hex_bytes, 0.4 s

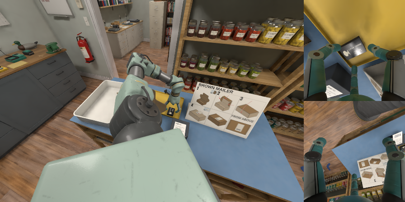R 420 274 0, 0 100 0, -26 0 96, 142, tips 0 -82 147, 71 41 147, -71 41 147. L 161 637 515, 0 100 0, 36 0 93, 76, tips 0 46 147, 40 -23 147, -40 -23 147. Base. Head 75 47. Camera 699, 0 73 68, 100 0 0

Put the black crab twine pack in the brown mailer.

8028047FF80080080000080080080080080080080080080080781A9FF80580181D751800800800800800800800800800800800800800800
